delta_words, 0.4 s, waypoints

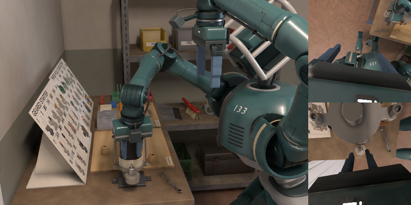R -74 486 970, -7 97 25, 96 0 28, 34. L 127 208 825, 0 100 0, -14 0 99, 110. Base. Camera 625, 0 32 95, 100 1 0

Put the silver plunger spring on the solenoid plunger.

R left 5 up 88 away 34 cw 13 L right 0 B500500500
